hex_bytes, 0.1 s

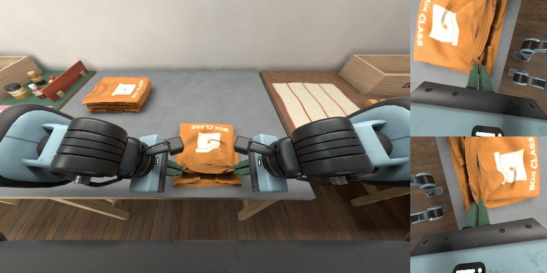R 89 346 156, -38 89 26, 0 -28 96, 3. L -76 348 155, 38 89 25, -1 27 -96, 5. Base. Head 0 52. Camera 395, 0 79 62, 100 0 0

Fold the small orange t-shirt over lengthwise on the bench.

7FF805803800800800FFF7FF7FB802800800800F09800800800800800
